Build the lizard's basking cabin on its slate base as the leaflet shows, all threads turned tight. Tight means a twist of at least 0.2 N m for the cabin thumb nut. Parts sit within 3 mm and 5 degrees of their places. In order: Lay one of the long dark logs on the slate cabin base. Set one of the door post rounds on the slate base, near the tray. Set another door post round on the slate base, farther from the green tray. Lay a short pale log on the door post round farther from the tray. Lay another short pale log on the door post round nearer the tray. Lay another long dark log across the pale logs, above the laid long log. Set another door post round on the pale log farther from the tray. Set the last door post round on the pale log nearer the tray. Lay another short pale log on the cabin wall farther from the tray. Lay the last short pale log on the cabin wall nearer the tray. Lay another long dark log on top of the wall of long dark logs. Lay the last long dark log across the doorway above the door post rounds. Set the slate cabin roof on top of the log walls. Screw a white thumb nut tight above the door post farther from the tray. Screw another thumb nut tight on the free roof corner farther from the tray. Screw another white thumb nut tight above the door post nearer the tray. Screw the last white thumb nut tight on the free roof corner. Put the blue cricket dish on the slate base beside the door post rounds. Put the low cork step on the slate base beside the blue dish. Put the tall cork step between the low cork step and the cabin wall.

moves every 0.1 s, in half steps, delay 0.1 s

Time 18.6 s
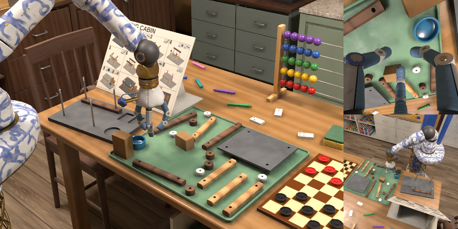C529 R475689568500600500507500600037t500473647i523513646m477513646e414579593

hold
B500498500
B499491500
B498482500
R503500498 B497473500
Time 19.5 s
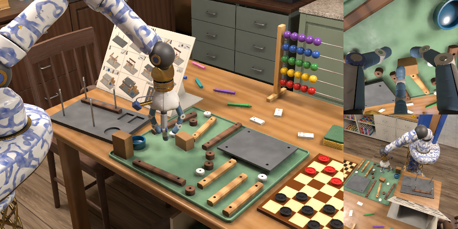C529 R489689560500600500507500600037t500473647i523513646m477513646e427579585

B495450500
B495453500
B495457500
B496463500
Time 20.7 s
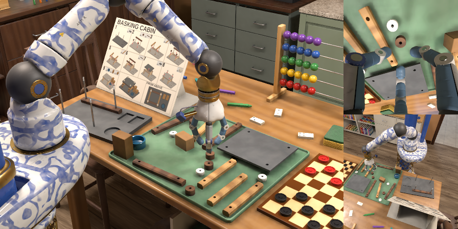C529 R518689543500600500507500600037t500473647i523513646m477513646e456579568

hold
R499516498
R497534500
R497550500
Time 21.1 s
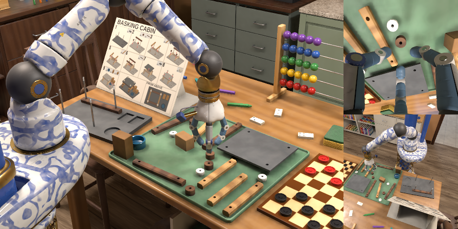C529 R518690543500600500507500600037t500473647i523513646m477513646e457580568

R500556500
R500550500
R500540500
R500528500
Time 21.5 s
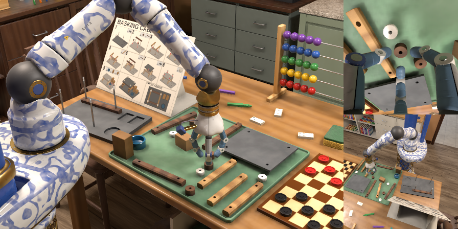C529 R518701543500600500507500600037t500473647i523513646m477513646e461585567

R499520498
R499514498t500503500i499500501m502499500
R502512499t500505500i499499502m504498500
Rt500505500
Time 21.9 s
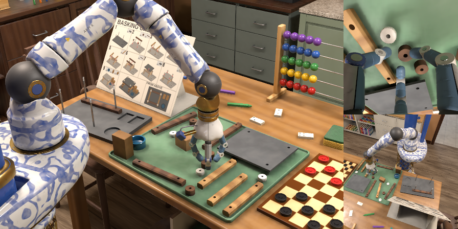C529 R517704543500600501507499600036t500474647i522513644m477513646e463587567

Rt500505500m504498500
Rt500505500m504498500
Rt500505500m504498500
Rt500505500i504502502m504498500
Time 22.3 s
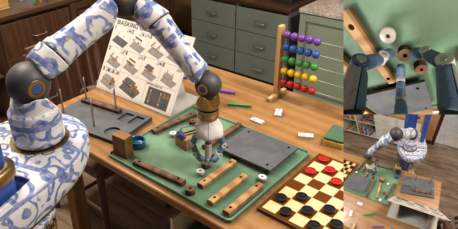C529 R517704543500600501507499600028t500481647i522512644m482511646e463587567

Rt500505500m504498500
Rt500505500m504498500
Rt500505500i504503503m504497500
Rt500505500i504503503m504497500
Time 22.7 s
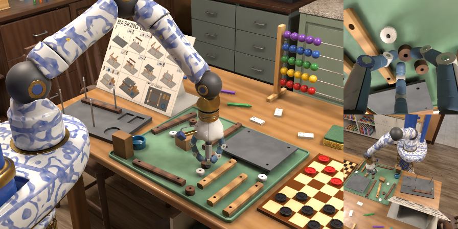C529 R518705543500600501507499600021t500487647i523513644m487508646e463587567

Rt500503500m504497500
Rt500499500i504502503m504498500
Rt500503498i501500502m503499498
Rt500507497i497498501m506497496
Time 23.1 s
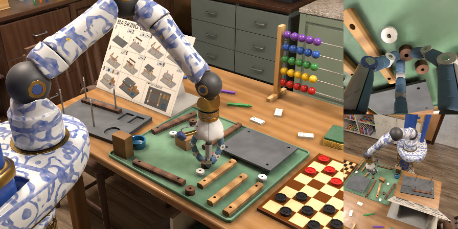C529 R518704543500600501507499600016t500490646i524514644m491505646e463587567

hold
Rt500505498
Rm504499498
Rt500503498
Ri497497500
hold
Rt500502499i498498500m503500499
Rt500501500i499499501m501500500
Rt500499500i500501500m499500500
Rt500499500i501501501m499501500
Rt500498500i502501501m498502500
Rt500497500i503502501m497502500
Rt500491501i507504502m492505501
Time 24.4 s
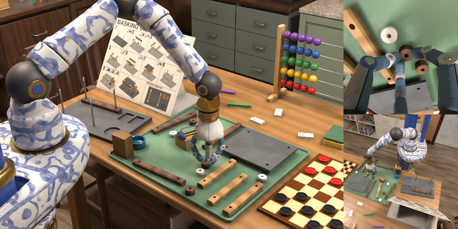C529 R518705543500600500507500600017t500490646i524514642m490505645e463587567

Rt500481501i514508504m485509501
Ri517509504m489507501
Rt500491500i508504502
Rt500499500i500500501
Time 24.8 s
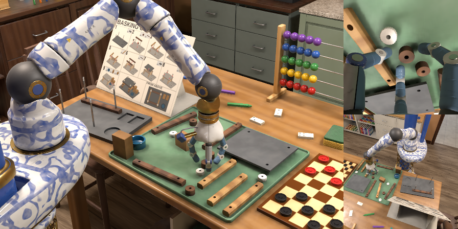C529 R518706543500600500507500600048t500473647i538522646m478512646e463588567

R500488500i496498500e493498508
R500476500i495497500
R500458500i495497500
R500448500i495497500
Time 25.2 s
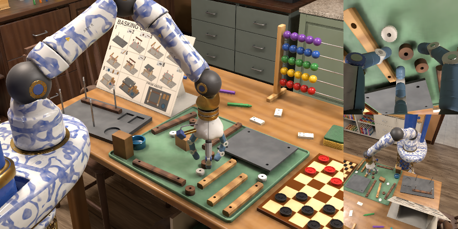C529 R518702543501600500507500600046t500473647i535520647m477513646e462587568

R500448500i496498500
R500458500i496498500
R500474500i496498500
Ri496498500
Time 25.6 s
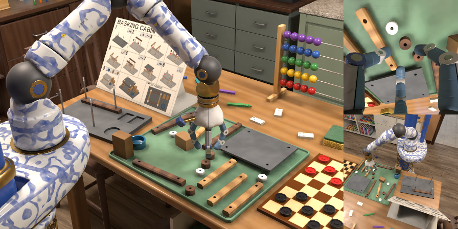C529 R518693543501600500507500600042t500473647i530517647m477513646e458581567

Ri496498500
Ri496497500
R500502500
R495508504500494500500
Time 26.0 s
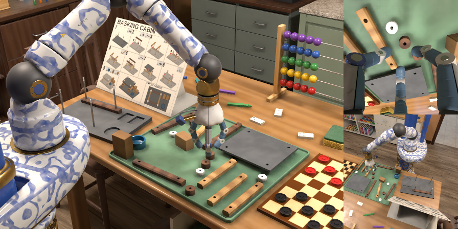C529 R518692543500600500507500600039t500473647i525514647m477513646e457580567

R492518506500486500500
R490530510500478500500
R492538509500474500500
R494544505500482500500e514522505
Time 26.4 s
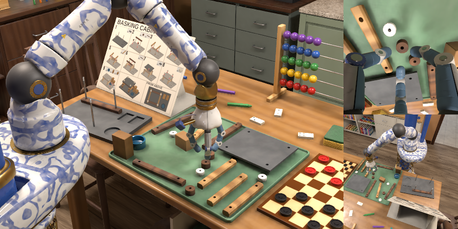C529 R516697545500600500495500600038t500473647i524513647m477513646e458581567

R497544500
R500536500
R500524500
hold
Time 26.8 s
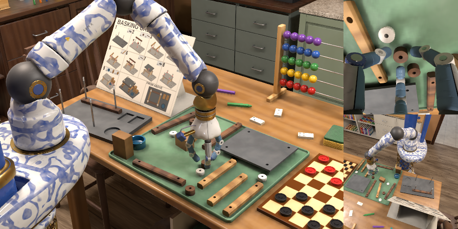C529 R516705545500600500490500600038t500473647i524513647m477513646e461586568

R500504500
hold
Rt500505500i495498500m504498500
hold
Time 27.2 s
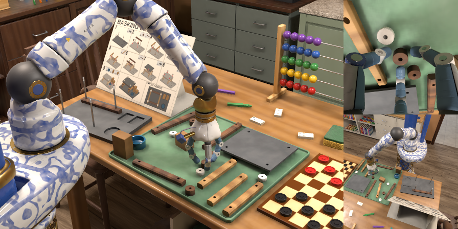C529 R516706545500600500490500600038t500473647i524513647m477513646e462586568

Rt500505500i495498500m504498500
Rt500505500i495497500m504498500
Rt500505500i495497500m504498500
Rt500505500i495497500m504498500
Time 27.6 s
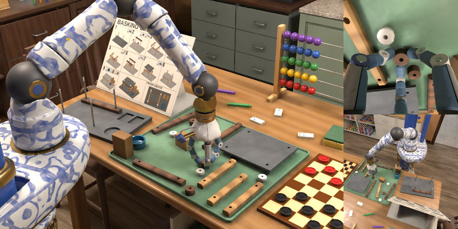C529 R516706545500600500490500600025t500480647i518510647m482510646e462586568

Rt500502499i497498498m502499499
Rt500505497i493496496m506497497
Rt500506497i491495495m508496496
Ri492495496
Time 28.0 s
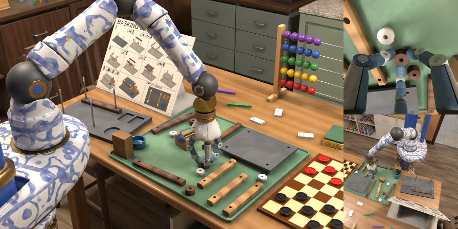C529 R516706545500600500490500600023t500481647i516510647m482510646e462586568

hold
Rm507496497
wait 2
R500484500
R498468501
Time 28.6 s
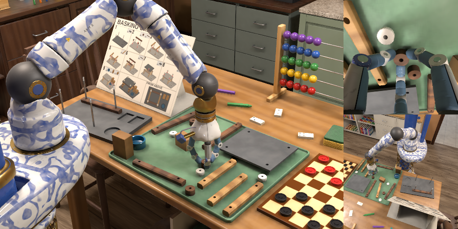C529 R516706545500600500490500600022t500482646i516510647m483510646e462586568

R488452507
R475446516
R452448533500498500500
R431458548e430452527
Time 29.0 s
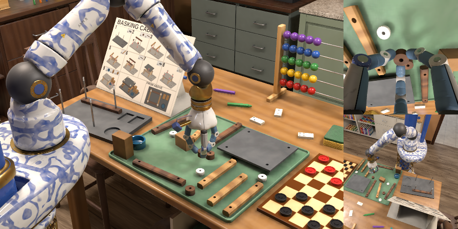C529 R512696547501600500490500600022t500482646i516510647m483510646e456580568

R417466556498498501500
R412472560498498501500
R410476559
R410478559498498501500e418462514
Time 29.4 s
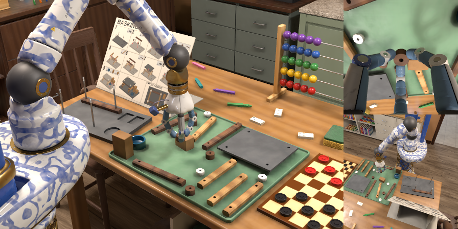C529 R495689559502600500489501599022t500482646i516510647m483510646e441569572

R410478559e416468510
R411478561498496501500e416470505
R411478561e414472499
R411478558e418476494
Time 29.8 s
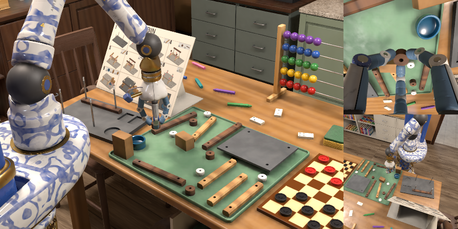C529 R476684571502600499487501599022t500482646i516510647m483510646e423561574

R410478559501498502500e417478489
R410478559501496502500
R412478560
R414478559498498501500
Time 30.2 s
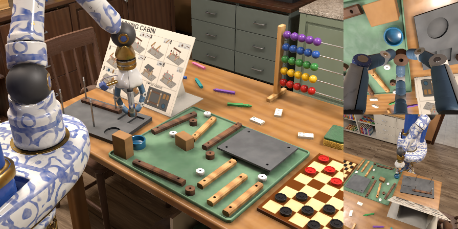C529 R457679584502600499485501599022t500482646i516510647m483510646e405556571

R412478560498498501500e427492479
R410478559500498500500e432496478
R410478559500498500500i492497497e438496476
R416478557e446498480
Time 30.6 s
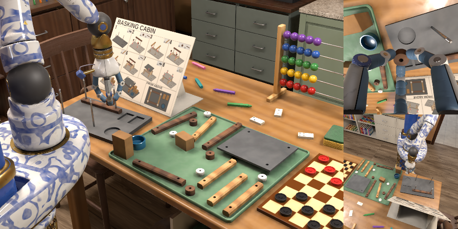C529 R438675596503600498484502599022t500482646i516510647m483510646e390554567

R422480553501498502500e454502485
R433484544501498502500e462504489
R459500528
R481516514
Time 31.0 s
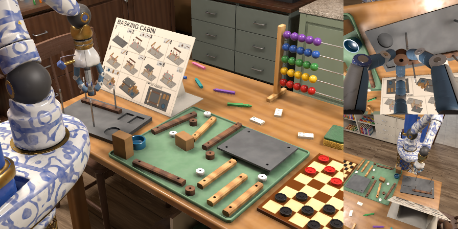C529 R422671606503600498483502598022t500482646i516510647m482510646e379555563

R494516505t500504498i494496497m506496497
Ri495497498m505497498
hold
hold
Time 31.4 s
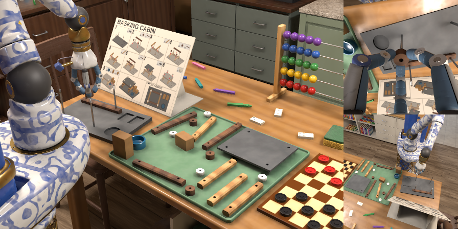C529 R421673607503600499483502598023t500481646i516510647m482510646e378556565

hold
R500504500
R501510502502500499500
R503512500
R502508499
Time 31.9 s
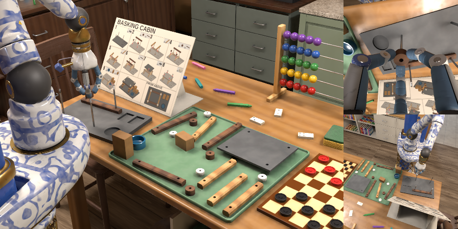C529 R421675607503600499483501598023t500482646i516510647m482510646e378556565

R500506500
R500508500
R500510500
R500508500
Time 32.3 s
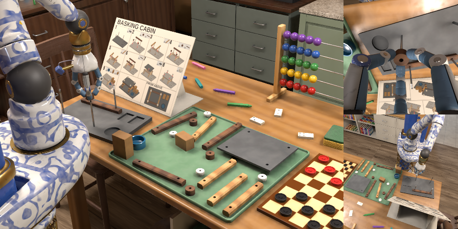C529 R421676607503600499483501598023t500482646i516510647m482510646e378557567

R500504500
hold
hold
R500504500502500499500
R500508500
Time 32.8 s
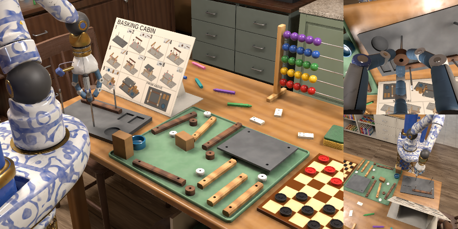C529 R421678607503600499483501598023t500482646i516510647m482510646e378557567

R500510500500500497500
R500510500
R499510498
R500508497
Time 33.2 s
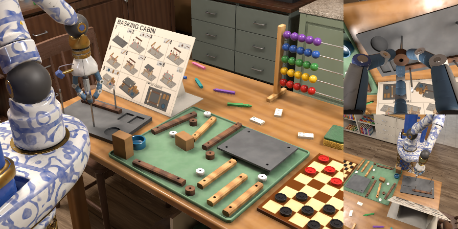C529 R421680607505600500483501598023t500482646i516510647m482510646e378558568

R500504500
hold
hold
Rt500503499i495496498m506498498
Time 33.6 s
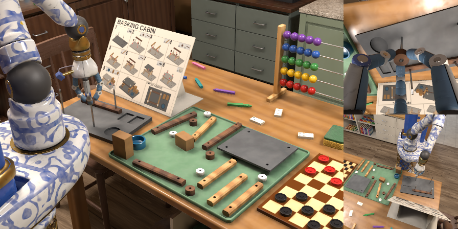C529 R421681607505600500483501598023t500482646i516510647m482510646e378559569

R500504500
R502522499
R502542499
R500564500e510532547
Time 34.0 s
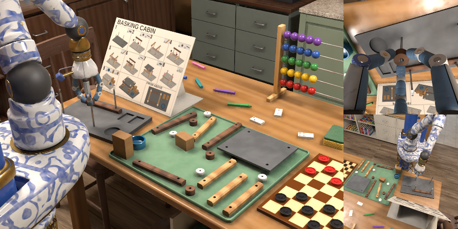C529 R421684607505600500483501598023t500481647i517509647m483510646e379561573

R500576500t500505498i493497497m506496497e516538555
R499570498i492496496m507496496e521536549
R499558498t500506498e524530539
R500540500e519520526
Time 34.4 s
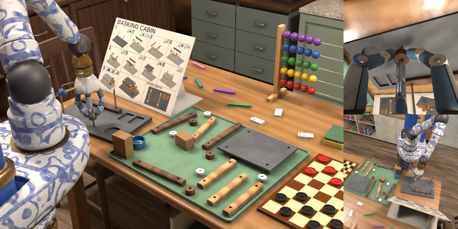C529 R421697607505600499483502598023t500481646i517509647m483510646e381567581

R500524500t500504499i494497498m505497498e515512516
R500510500t500501499i498499499m502499499e508506507
Rt500499500i501500500m499500500e504502502
R500500500t500499500i501501500m499501500
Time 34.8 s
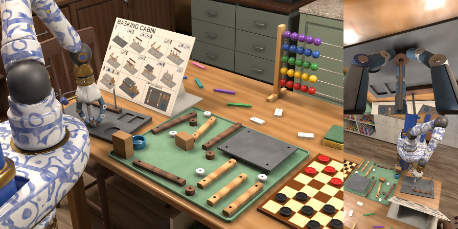C529 R421703607505600500483501598023t500481647i517510647m483510646e384570585

Rt500498500i502501500m499501500
Rt500497500i502501500m498501500
Rt500494500i505503500m495503500
hold
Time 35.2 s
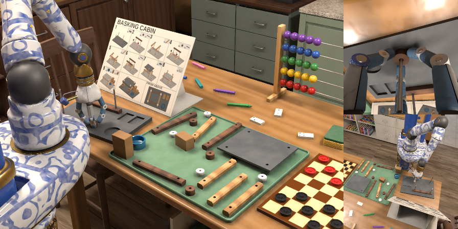C529 R421703607504600500483501598028t500479647i519511647m481511646e384570585

Rt500496500m497502501
hold
hold
hold
R500484500
